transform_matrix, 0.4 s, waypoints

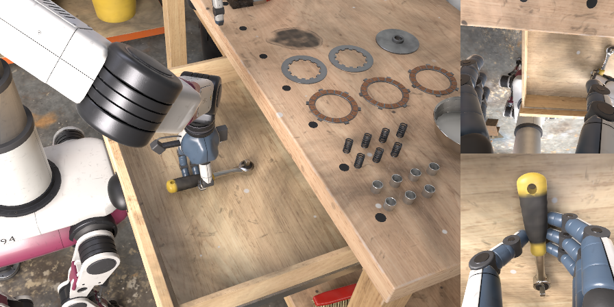R 415 -280 23, -2 0 -100, 0 100 0, 19, tips 0 -19 144, 23 20 146, 0 18 147, -23 17 146. L 531 -12 274, 0 0 -100, 0 -100 0, 126, tips 0 76 145, 23 -74 147, 0 -74 147, -23 -74 147. Camera 199 -941 844, 27 63 -73, 93 -37 3
right matrix: -1.000 -0.002 -0.019 0.415 -0.002 1.000 -0.001 -0.280 0.019 -0.001 -1.000 0.023; gripper: 0.019; thumb: 0.000 -0.019 0.144; index: 0.023 0.020 0.146; middle: 0.000 0.018 0.147; ring: -0.023 0.017 0.146
left matrix: 1.000 0.000 0.000 0.531 0.000 -1.000 0.000 -0.012 0.000 0.000 -1.000 0.274; gripper: 0.126; thumb: 0.000 0.076 0.145; index: 0.023 -0.074 0.147; middle: 0.000 -0.074 0.147; ring: -0.023 -0.074 0.147

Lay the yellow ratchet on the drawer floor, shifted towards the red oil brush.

right matrix: -1.000 0.002 -0.016 0.415 0.001 1.000 0.008 -0.280 0.016 0.008 -1.000 0.059; gripper: 0.004; thumb: 0.000 0.003 0.134; index: 0.023 0.008 0.142; middle: 0.000 0.005 0.142; ring: -0.023 0.005 0.142
